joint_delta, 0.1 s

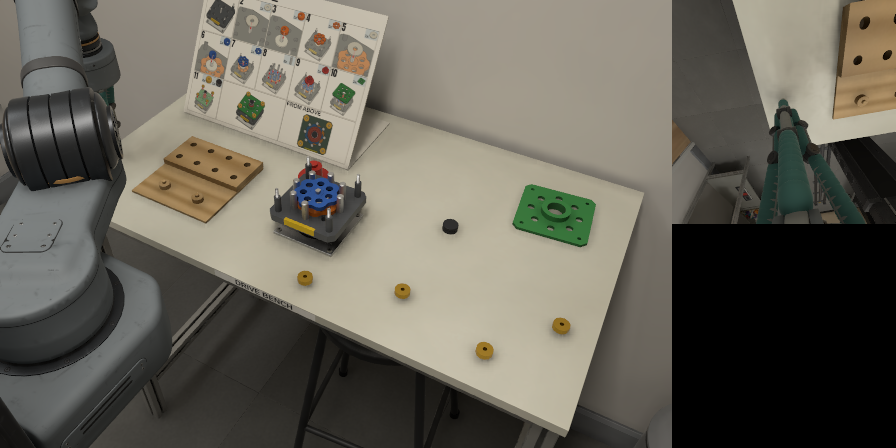R joints -30 -17 64 66 -15 58 -2, 516 429 47, 0 0 -100, 55 -83 0, 10. Torso joints 844. Base. Camera -147 -461 781, 63 36 -69, 49 -87 0

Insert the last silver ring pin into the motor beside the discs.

R502499490506499504498497
